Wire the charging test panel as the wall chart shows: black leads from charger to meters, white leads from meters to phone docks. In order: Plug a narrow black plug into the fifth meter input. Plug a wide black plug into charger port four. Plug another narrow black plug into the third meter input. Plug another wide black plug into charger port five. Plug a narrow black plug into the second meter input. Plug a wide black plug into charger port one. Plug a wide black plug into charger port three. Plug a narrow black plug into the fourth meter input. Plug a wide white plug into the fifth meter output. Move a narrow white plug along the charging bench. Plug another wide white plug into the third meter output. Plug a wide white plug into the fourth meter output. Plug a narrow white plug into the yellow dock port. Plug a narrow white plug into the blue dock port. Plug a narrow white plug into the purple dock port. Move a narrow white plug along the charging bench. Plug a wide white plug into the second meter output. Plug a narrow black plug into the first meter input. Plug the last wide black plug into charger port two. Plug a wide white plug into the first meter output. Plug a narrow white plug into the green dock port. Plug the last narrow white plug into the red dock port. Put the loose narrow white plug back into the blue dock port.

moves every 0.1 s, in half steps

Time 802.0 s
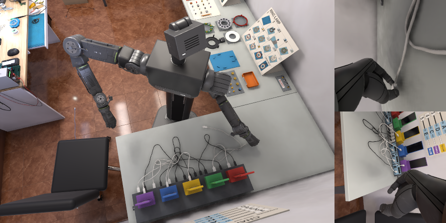C568 R407784343471590468574500433015t513520605i513559605m506537562r492534555l482533550e384687416 L646824328566570525465500594003t513473604i514452606m505463557r491466552l482467547e572765397

L425440472500542500500m500500498r500499498l500499498
L397450461500556500500t501493498i501507497
L381460456498564500500t501492498i501509497m500500498
L375466453498566502500t501490498i501510497m500499498r500499498l500499499
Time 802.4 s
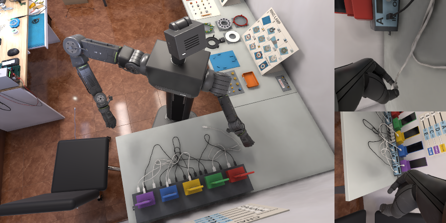C568 R407784343471590468574500433015t513520605i513559605m506537562r492534555l482533550e384687416 L631815321571570506491500600003t513473604i513452605m505463555r491466550l482466545e574759408

L374468451500566502500t501489497i502511497l500499498
L374468451500566502500t501488496i502512496m500499498
L374468451500568502500t501487496i502513495r500499499
L374468449498568502500r500499499
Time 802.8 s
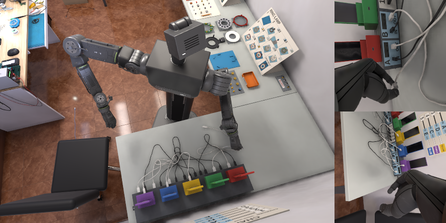C568 R407784343471590468574500433015t513520605i513559605m506537562r492534555l482533550e384687416 L609809312568570479529500596003t513472604i513452606m505462553r492465548l481465543e582752413

L376468449500568502500
L376468449500568502500
L376470451500568502500
L376470449500568502500
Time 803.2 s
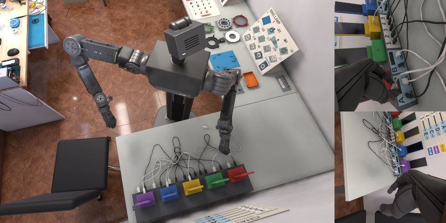C568 R407784343471590468574500433015t513520605i513559605m506537562r492534555l482533550e384687416 L588803303555571455564500577003t513473604i513452606m505462553r492464547l481465543e597748408

L378470448498568502500
L386472447500568502500
L399478444500564502500
L432494442500554502500
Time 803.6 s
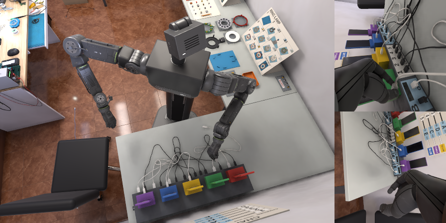C568 R407784343471590468574500433015t513520605i513559605m506537562r492534555l482533550e384687416 L567798294534571438588500547003t513473604i513452606m505462553r492464547l481465543e613745389

L466510439500542500500
L492522440500532500500
L508524446500524500500
L511518463
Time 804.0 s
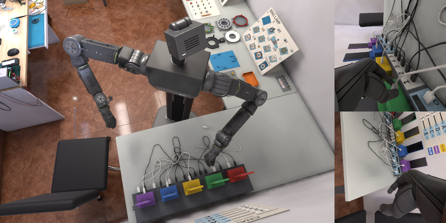C568 R407784343471590468574500433015t513520605i513559605m506537562r492534555l482533550e384687416 L562801283520571432596500528003t513473604i513452606m505462553r492464547l481465543e621740370

L509508482500508502500
Lt502491497i502508497
Lt502495498i501505498
Lt502494498m500501501r500500501l501501501
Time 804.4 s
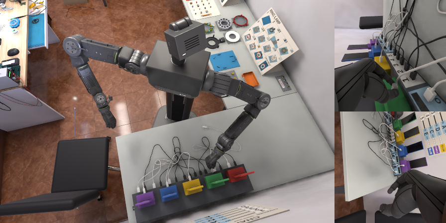C568 R407784343471590468574500433015t513520605i513559605m506537562r492534555l482533550e384687416 L563802281517571432597500524004t513473604i514452606m505462553r492464547l481465543e622739366

Lm500501502
Lt500494499r500501502l501501502
L500500502
L499498504
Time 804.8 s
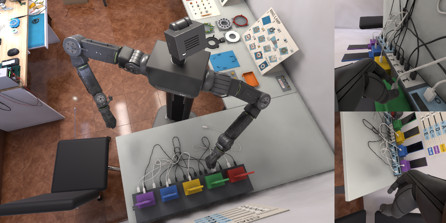C568 R407784343471590468574500433015t513520605i513559605m506537562r492534555l482533550e384687416 L563802281517571432597500524004t513473604i514452606m505463555r492465549l482466545e622739366

hold
hold
hold
hold
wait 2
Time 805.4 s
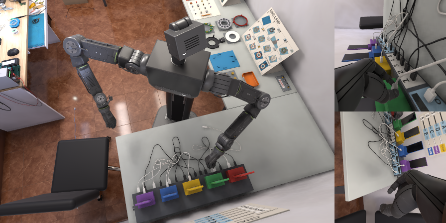C568 R407784343471590468574500433015t513520605i513559605m506537562r492534555l482533550e384687416 L563802281517571432597500524004t513473604i514452606m505463555r492465550l482466545e622739366

L499502494502494502500
L497502486505488503500
L497502482507488503500
L497502484
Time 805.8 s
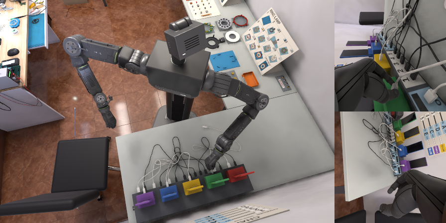C568 R407784343471590468574500433015t513520605i513559605m506537562r492534555l482533550e384687416 L562803279520573434596501529004t513473604i514452606m505463555r492465550l482466545e621741366

L497502486
L500502490
L500500492
L503500493t501493498m500500501
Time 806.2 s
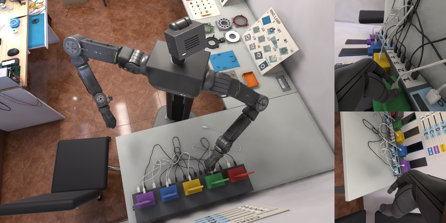C568 R407784343471590468574500433015t513520605i513559605m506537562r492534555l482533550e384687416 L562803278520573435595501530004t514473605i514452605m505463555r492465550l482466545e621741364

Lt501491497i501507498
Lt500490497i501508498m500500499r500499499l500499499
Lt499489497i501510497r500499498
Li502512496
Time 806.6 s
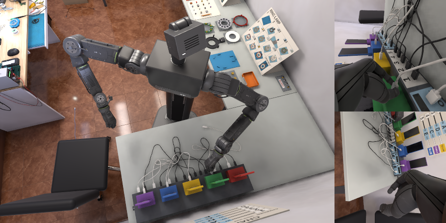C568 R407784343471590468574500433015t513520605i513559605m506537562r492534555l482533550e384687416 L562803278520573435595501530003t514472604i513451606m505463554r492464548l482465544e621741363

Lt499488496i502513495m500499499l500500499
Lm500499499r500500499
hold
L501498496m500500499
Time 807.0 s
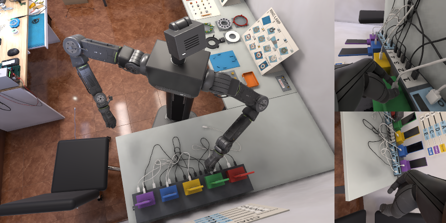C568 R407784343471590468574500433015t513520605i513559605m506537562r492534555l482533550e384687416 L562803278520573435595501530003t514472604i513452606m505462553r492464547l482465543e621741363

hold
hold
hold
L506498497t500484494i503516493
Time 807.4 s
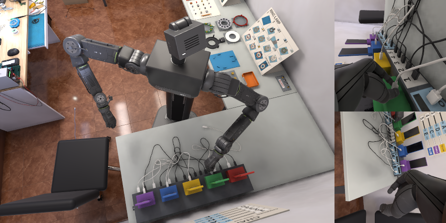C568 R407784343471590468574500433015t513520605i513559605m506537562r492534555l482533550e384687416 L562803277520574435595501530003t514472604i513452606m505462553r492464547l482465543e621741363

L508498498t501475488i505525487m500500501
L509498496t502468484i507531482
Lt502469483i507531481
L507500495500500498500m500500499
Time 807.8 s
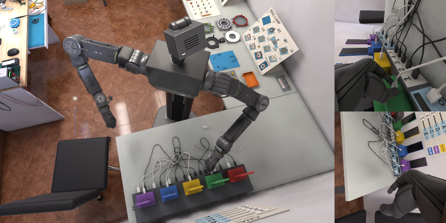C568 R407784343472590468574500433015t513520605i513559605m506537562r492534555l482533550e384687416 L562803277520574435595501530001t514471604i513452605m505462554r492464547l482465543e621741363

L507500493500502498500i507532481
L507500493499502496500
L508500490499504496500
L510500488
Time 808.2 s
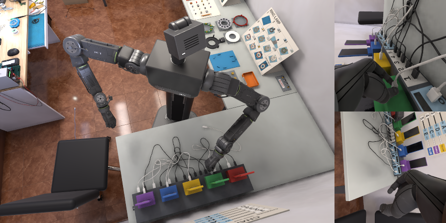C568 R407784344472590468574499433015t513520605i513559605m506537562r492534555l482533550e384687416 L562803277520573435596499528001t514470603i513451606m505462553r492464547l482465543e621740362

L509500484499504496500
L511500482501504496500
L513502481501504496500t501471485i507533480
L514502479501504496500
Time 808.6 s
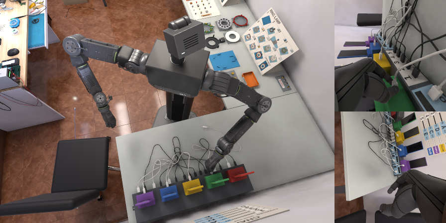C568 R407784344472590468574499433015t513520605i513559605m506537562r492534555l482533550e384687416 L562802277519573435597497526000t517469603i513450606m505462553r492464547l482465543e623738359

L514502479
L513502481499502496500
L511504486
hold
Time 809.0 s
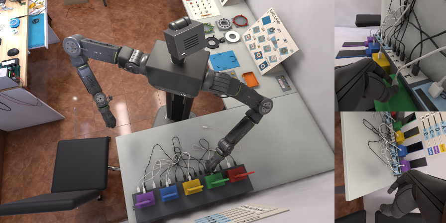C568 R407784344472590468574499433015t513520605i513559605m506537562r492534555l482533550e384687416 L563802275519573435597496524000t518468603i513450606m505462552r492464547l482465543e623736357

hold
hold
L512502488
L514502487
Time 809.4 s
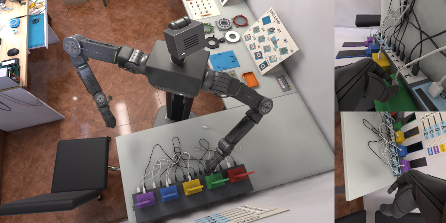C568 R407784344472590468574499433015t513520605i513559605m506537562r492534555l482533550e384687416 L563802275519573435597496524000t518468603i513450606m505462552r492464547l482465543e623736357

L515502485
L513502483
hold
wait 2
L508502490
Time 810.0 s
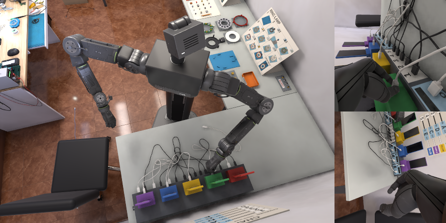C568 R407784344472590468574499433015t513520605i513559605m506537562r492534555l482533550e384687416 L564802275519573435597496524000t517469603i514450606m505462552r492464547l482465543e623736356

L506500497
L501500504
L500500508t500472485i507535479
L500498508
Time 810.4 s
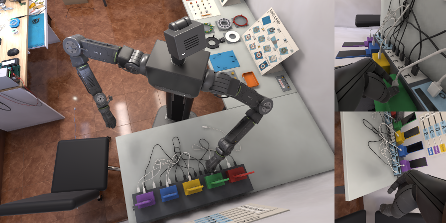C568 R407784343471590468574500433015t513520605i513559605m506537562r492534555l482533550e384687416 L563802276519573435597496524000t516469603i513450606m505462552r492464547l482465543e623737358

hold
hold
hold
Lt501484494i504519492
L501498504t501500500i500501500
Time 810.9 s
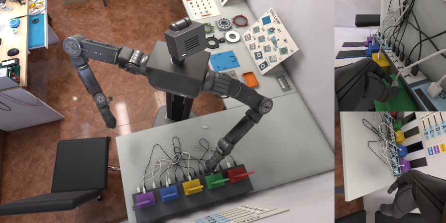C568 R407784343471590468574500433015t513520605i513559605m506537562r492534555l482533550e384687416 L563802276520573435597496524001t516470603i513450606m505462552r492464547l482465543e623737358

Lt500501500i500499500
Lt500501500i500499500
Lt500501499i500499499
Lt500502499i500498499
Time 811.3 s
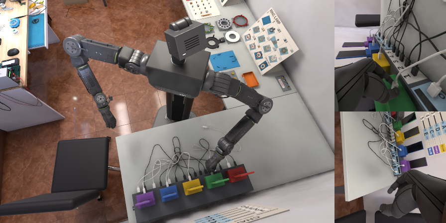C568 R407784343471590468574500433015t513520605i513559605m506537562r492534555l482533550e384687416 L563802276520573435597495524005t516472603i513447606m505462552r492464547l482465543e623737359

Lt499509500i500492499m500501504r500500501l500500501
Lt498509501i500492499r500502505l500501504
Lt498506502i500495500m500501507
Lt498502501i500499500m500501506r500501503l500501502
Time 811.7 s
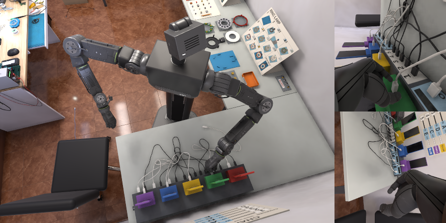C568 R407784343471590468574500433015t513520605i513559605m506537562r492534555l482533550e384687416 L563802276520573435597495524016t514480604i513440605m505463558r492466552l482466547e623737359

Lm500500505r500500502l500500501
Lt499500500i500501500m500500502r500500502l500500501
L498488511m500500502r500501502
L493470528m500500501r500500502l500500501
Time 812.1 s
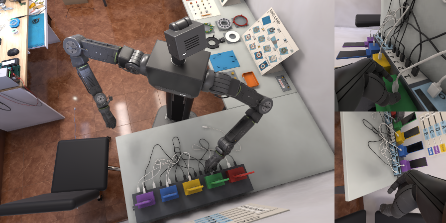C568 R407784343471590468574500433015t513520605i513559605m506537562r492534555l482533550e384687416 L563801277520573435597495524016t513480605i513441605m505464562r492467554l481466548e623737359

L492458551496506501500r500500502l501501503
L491456571488516500500
L498468586478528500500
L504484591472542501500
